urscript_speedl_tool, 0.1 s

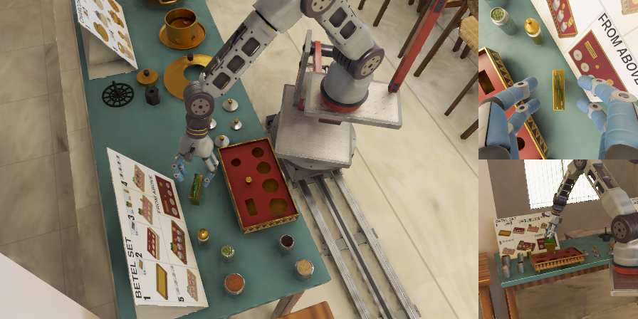R -101 969 556, -8 92 -37, -98 -1 18, 55, tips 18 -36 146, 18 35 146, -18 36 147, -18 -35 146. Base. Camera 1105, 3 84 54, 100 -3 0

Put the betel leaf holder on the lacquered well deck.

speedl(in_tool([-0.053, 0.001, 0.101, 0.00, 0.00, 0.00]), a=5)
rq_move(163)
set_thumb([0.000, 0.000, 0.000])
set_index([0.000, 0.000, 0.000])
set_middle([0.000, 0.000, 0.000])
set_ring([0.000, 0.000, 0.000])
set_base([0.000, 0.000, 0.00])
